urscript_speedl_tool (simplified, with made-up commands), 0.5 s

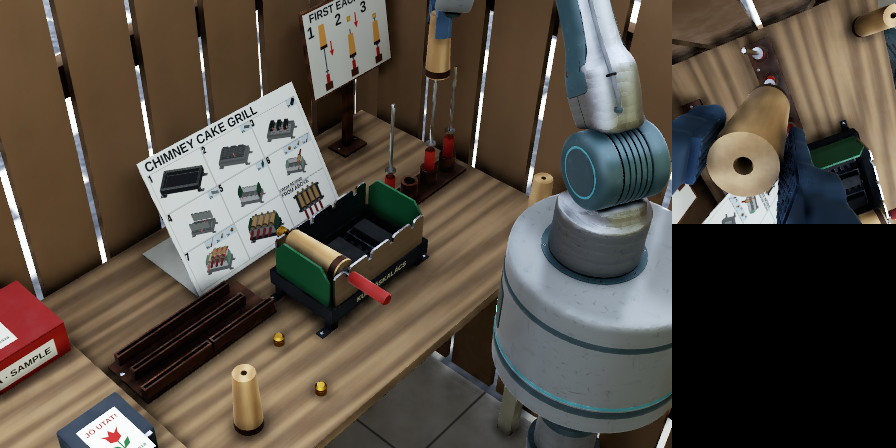R 217 913 1683, 1 100 -4, 15 -4 -99, 44. Base. Camera 1325, 0 65 76, 100 0 0

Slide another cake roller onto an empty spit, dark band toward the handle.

speedl(in_tool([0.001, 0.002, 0.034, 0.12, -0.03, 0.00]), a=5)
rq_move(157)
set_base([0.000, 0.000, 0.000])
